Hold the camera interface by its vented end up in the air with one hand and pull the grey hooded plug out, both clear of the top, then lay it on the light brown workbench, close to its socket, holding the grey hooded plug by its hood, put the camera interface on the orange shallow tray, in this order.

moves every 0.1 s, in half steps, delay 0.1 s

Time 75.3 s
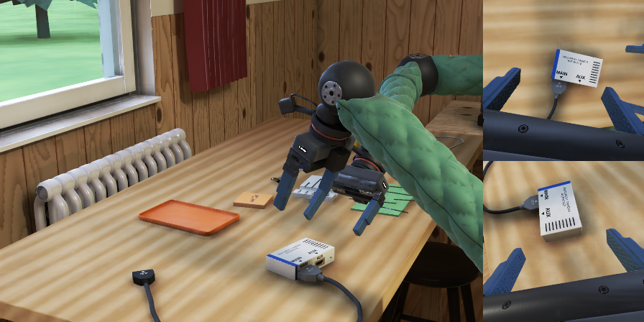C516 R542613554444560443429500570110e620564702 L526589524471591528570500572110e626611451

R504494502 L506492500
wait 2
R504496500
hold
R502498498 L504496500
R496506492
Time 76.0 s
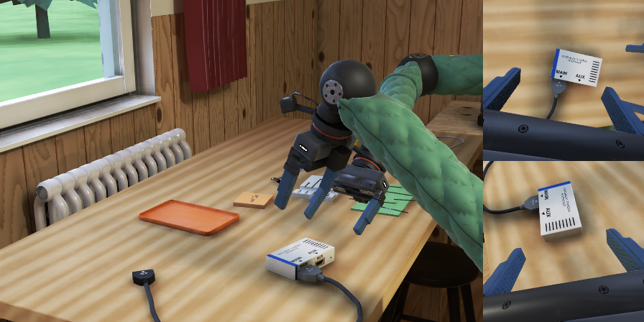C516 R542613554444560443429500570110e620564702 L526588524471591528570500572110e626611451

R490514482500498500493
R481524468498498502500
R473532461498498502485e489526448
R475532461e489526444
R479524471500500502495e491516452
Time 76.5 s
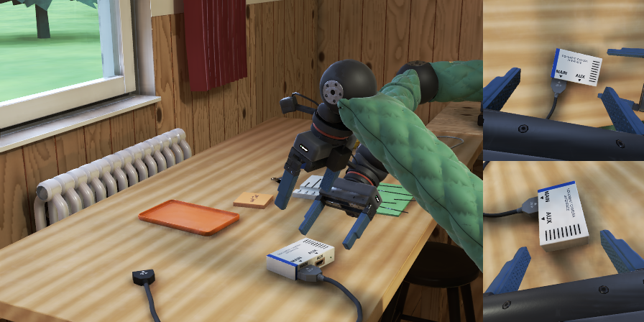C516 R536620546444559442428500569095e618569693 L526588524471591528570500572110e626611451

R485518478
R488514486
R494506492
hold
hold
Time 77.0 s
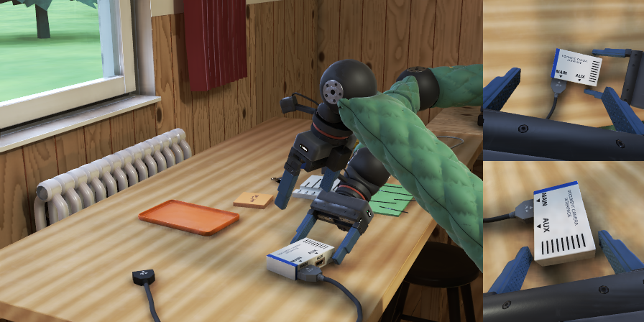C516 R533624543444559442428500569090e617571688 L527588524471591528570500572110e626611451

R504496500500500500460
R504496500500500500460
R504496500500500500460
R502496502500500500460
R502496500500500500490
R502496500500500500490
R504496500500500500490
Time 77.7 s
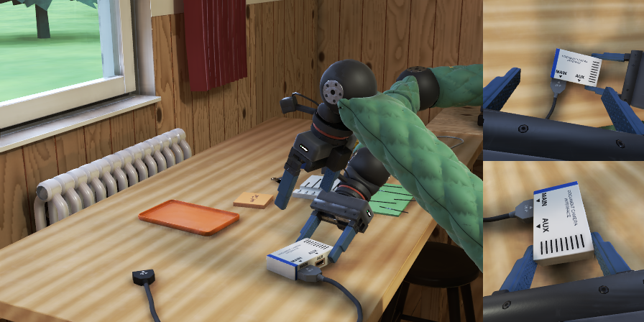C516 R533624543444559442428500569070e617571688 L527588524471591528570500572110e626611451

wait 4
R502484502 L508500506500500500491
R502468504498502500500 L512504512500500502477
R502442516 L518506516
R503422530e502454520 L522506519500500500466
R503412542e505442530 L524508519e510506500
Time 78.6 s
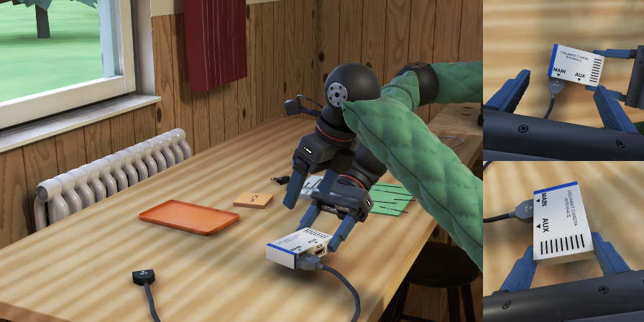C516 R533614546444559442428500570070e617564692 L529590527471591528570500572072e627613451

R505422544e507452530 L522508519500500500492e512504500
R503438536 L518506516e512502498
R503462524 L516508512502498500500
R502478510
L506498502500500500500
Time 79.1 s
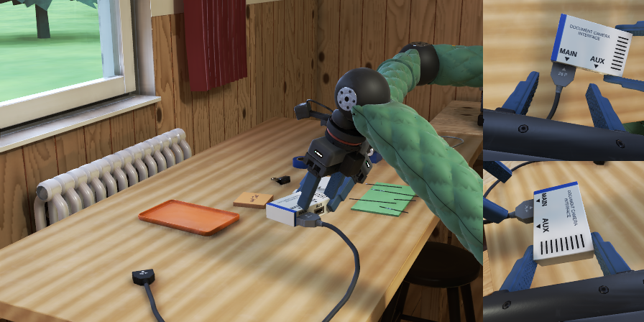C516 R534601554444559442428500570070e619555699 L533593530470591529569500572064e630614451

hold
hold
L500504504
L496512506500500500497
L494522506502502498500
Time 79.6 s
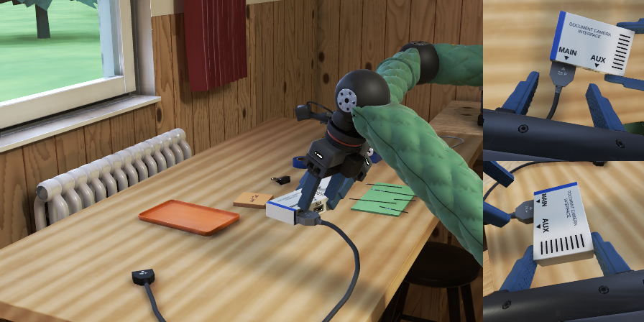C516 R534601554444559442428500570070e619555699 L532594531471591528570500572064e630614451

L492524508
R504496500498500502500 L494524508500500500494
L496520508500500500493
R504494502 L498516508
L498510506
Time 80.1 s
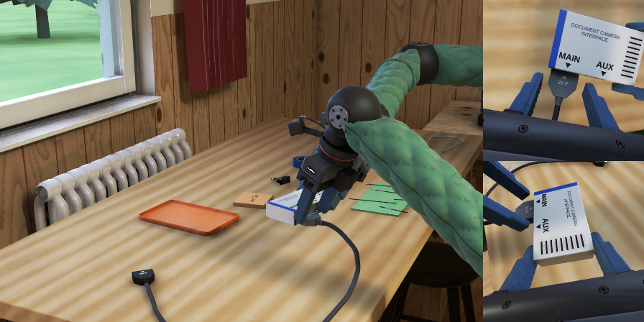C516 R534601554444559442428500570070e619556699 L530601532472591529570499571054e631616451

L500504504
hold
hold
L502496500500500502460
L502496500500500502460
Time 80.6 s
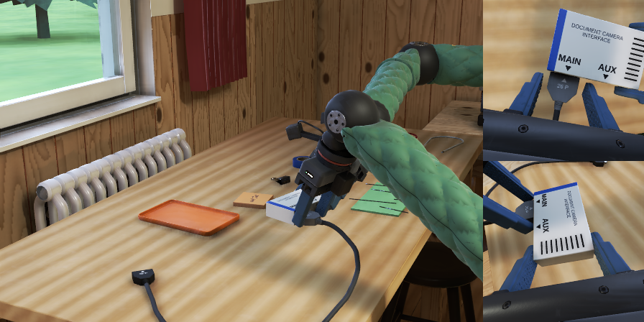C516 R534601554444559442428500570070e619556699 L530602533472591529570499571053e631616451

L504496500500500500460
L504496500500500500463
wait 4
R502494500
hold
hold
L506496498498498500500
L510496496498496498500
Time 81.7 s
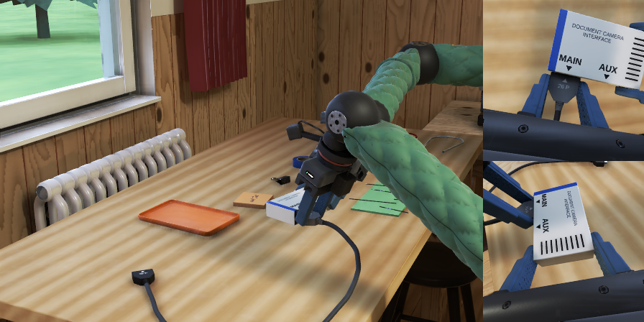C516 R534601554444559442428500569070e619555699 L530602533471591529570499572037e631616451

L512496494498496498500
L514496492498494498500
L516496488496494496500
L516496488496494496500
L516496486496494496500
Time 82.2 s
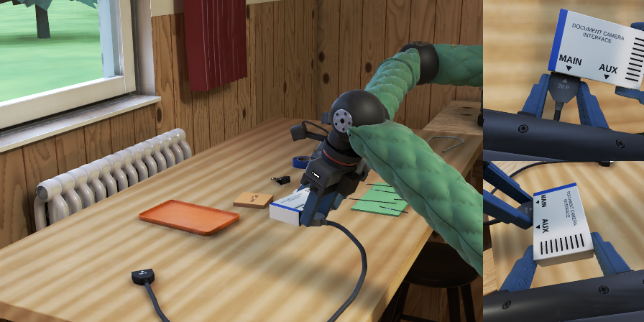C516 R535601552446558439426501567070e619555699 L532602531471592527566499575037e633617451

L518496486496494496500
L520496484
L520494484e514498494
L518496484e520494490
L518496486e520490488
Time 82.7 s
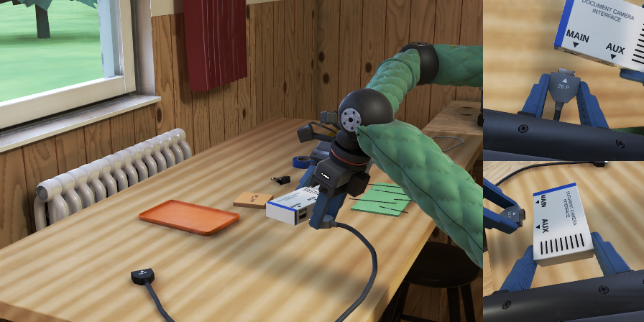C516 R534601554444559442428500570070e619556699 L536602527472593524564499577037e636617449

L512496492e512492492
hold
hold
hold
R498496506500496500500 L494502506500498500500
R492498516500490500500 L484508512500496502500
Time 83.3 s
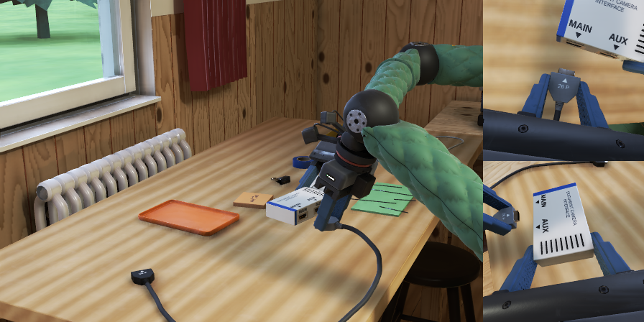C516 R534601554444559442428500570070e619555700 L537602526472593525564499577037e638616448

R477500533500482500500 L471516521500494502500
R469504549498474502500 L465520527500494502500
R463504557498472502500 L465522527500494502500
R463506559498470502500 L467522523502494502500
R461504559498468500500 L467520523502494502500
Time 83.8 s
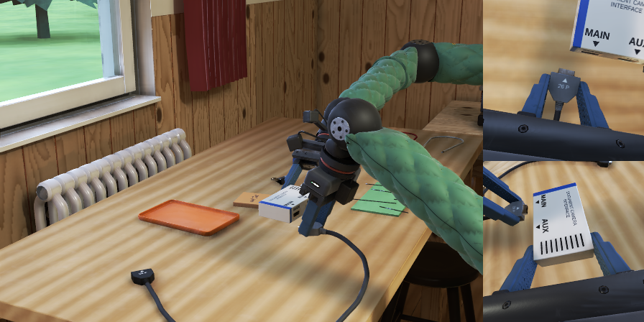C516 R526603564456559432416500554070e621559707 L529608532470593523560499580037e632613449

R456506565498464502500 L463522527500494504500
R452506569498464502500 L461524529500494504500
R452506571498464502500 L459524527500494502500
R456504565498464502500 L461524525502494502500e468472501
R463506559500468502500 L465526525
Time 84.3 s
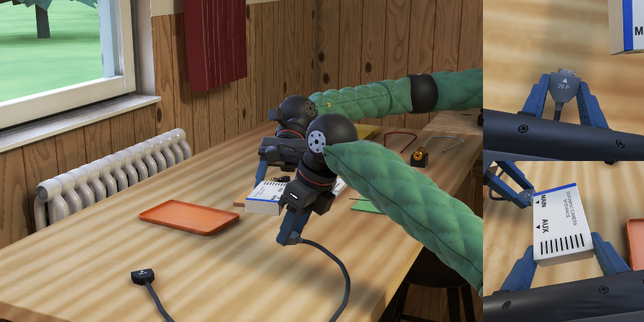C516 R513606583482558420403501522070e623582706 L518616540467592522556500583037e625609450

R471502547500474502500 L476532519500496502500
R481500532500484502500 L490536510500498502500
R492498518500492502500 L500534502
L504524500
L504510502
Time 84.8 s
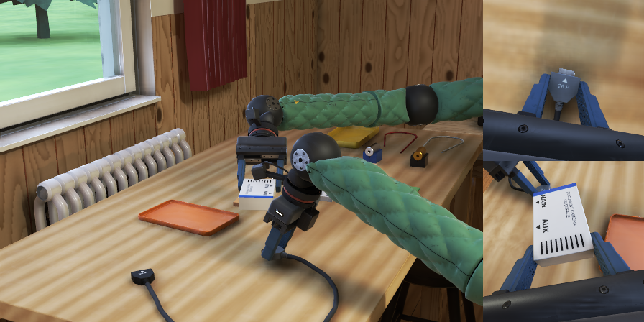C516 R508607591493558419400500509070e621584701 L514624542466591522554500584037e624608450

R502494500
L502498500
hold
L502496500
hold
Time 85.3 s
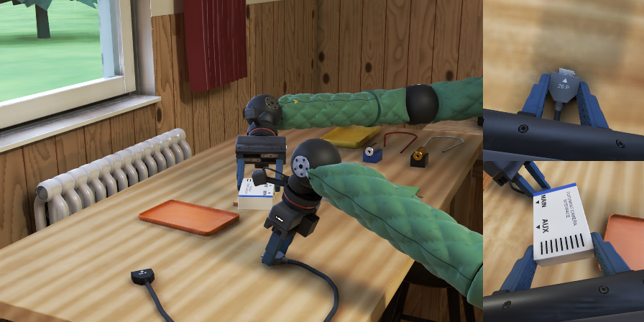C516 R508607591492558419400500509070e621584700 L514626542466591522554500584037e624608450

L502496500500500500525
hold
hold
hold
L502492500
L502480500
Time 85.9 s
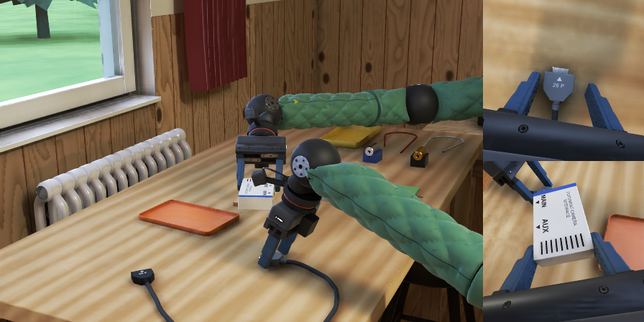C516 R508607591492558419400500509070e621584700 L514626542466592522554500584062e624608450

L502466504500502502506
L502448512500510502500
L500438520500520500511
L495436528500530500500
L493442534502536500508
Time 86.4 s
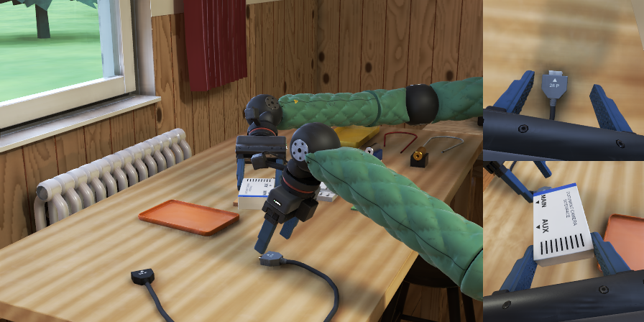C516 R508607591492558419400500509070e621584700 L513614546469591526564500576076e619604451

L493446538502540500500e456454507
L495446538500540500507e454448507
L495448538500540502500e454448509
L495456538502540502505
L493466540502538500500
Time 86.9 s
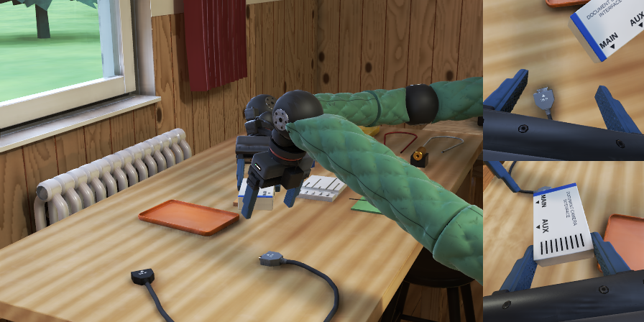C516 R508607591492558419400500509070e621584700 L511603554478591535585500552096e609593453

L493474544500538500503
L493482546500540500500
L493492546502540500500
L491496544502538500500
L493496546502538502504
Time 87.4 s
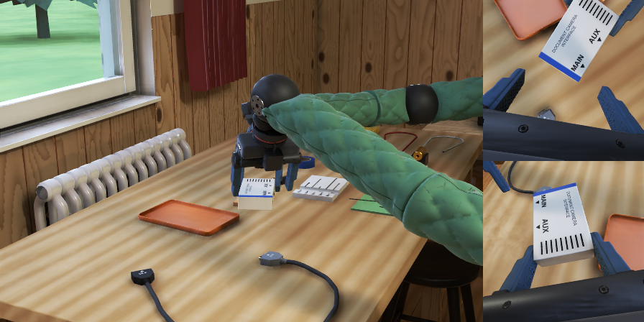C516 R508607591492558419400500509070e621584700 L508599567493591541599500516099e598580457

L493496542500536502500
L495496538500530500500
L495496528500522500500
L500496516502514500500
L502496508
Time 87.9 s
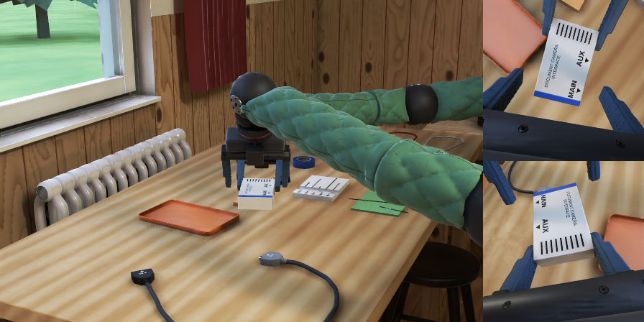C516 R508607591492558419400500509070e621584701 L507599575503591542600500493103e591568461

hold
hold
L504498500
L504506504
L506516508500502502493
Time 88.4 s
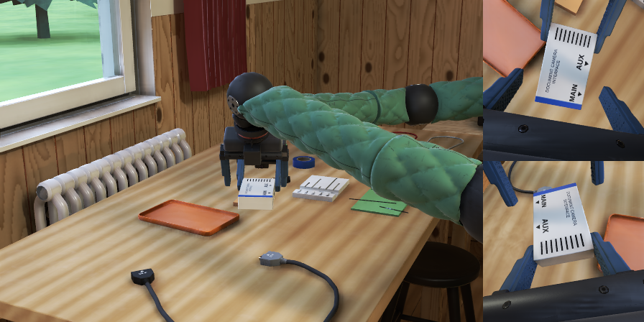C516 R508607591492558419400500509070e621584701 L507600576504590543600500492103e591568461

L506526514
L506532516500500502485
L504530514
L504522512500500500500
L504510506
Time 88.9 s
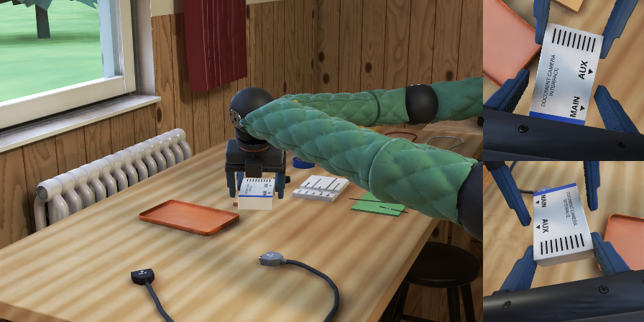C516 R508607591492558419400500509070e621584701 L507607579503591542600501491088e590567462

hold
hold
L504494500500500500460
L504494500500500500460
L504496502500500500460
L504496502500500500460
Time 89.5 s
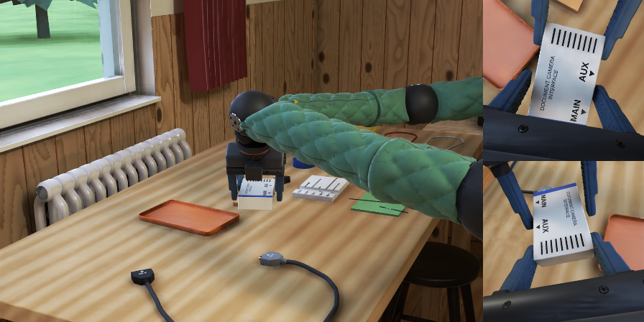C516 R508607591492558419400500509070e621584701 L507608579503591542600501491070e590566462

L504496500500500500490
L504496500500500500490
L504496500500500500490
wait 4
R504496500500500500524
hold
hold
hold
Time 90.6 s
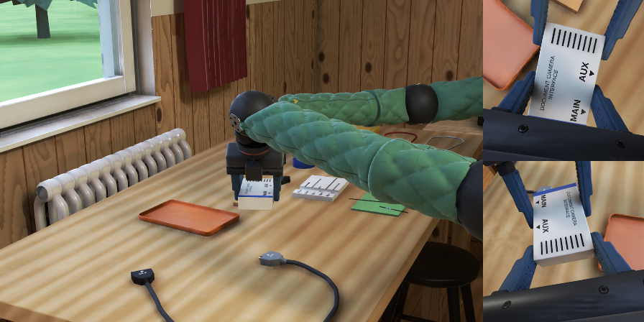C516 R508607591493558419400500509093e621584701 L507608579503591542600500491070e590566462

hold
hold
R504492506
R504486516
R505472534
R509460552
